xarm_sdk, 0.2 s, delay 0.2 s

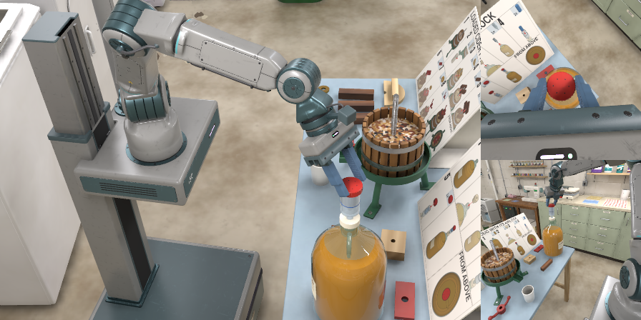R 615 -305 395, 47 -26 -84, -48 -88 1, 44. Camera 724 -1228 1296, -25 70 -66, 96 25 -9
arm.set_servo_cartesian([615.1, -305.0, 394.7, 179.6, -32.7, -28.6])
arm.set_gripper_position(339)

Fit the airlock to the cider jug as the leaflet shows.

arm.set_servo_cartesian([615.1, -305.0, 379.9, 179.7, -32.2, -28.6])
arm.set_gripper_position(261)
